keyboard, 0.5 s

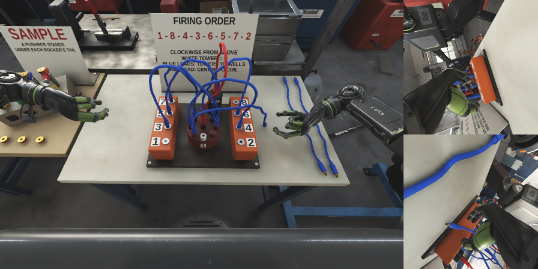R 286 500 374, -87 31 38, -29 29 -91, 46, tips 15 16 125, 24 77 125, 6 78 125, -10 40 66, -22 39 60. L -339 427 380, 67 50 55, -64 0 77, 40, tips 15 -19 125, 24 -74 125, 6 -74 126, -10 -40 66, -22 -40 59. Base. Head 0 57. Camera 1428, 0 84 54, 100 0 0

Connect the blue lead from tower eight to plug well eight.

R> d1 f10 w7 L> x1
